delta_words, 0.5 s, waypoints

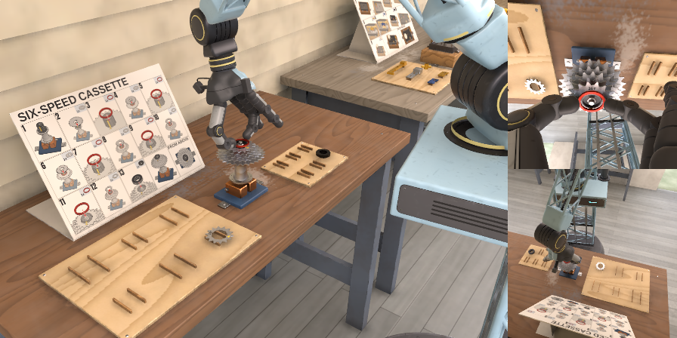R -33 553 1099, 20 97 -16, 62 0 79, 35, tips 0 -31 158, 30 114 166, 0 27 160, -30 118 163. Camera 693, 0 50 87, 100 0 0

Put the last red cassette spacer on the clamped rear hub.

R left 1 down 4 tipaway 2 tipleft 2 close 4t500501500i500500499m500498499r500500500
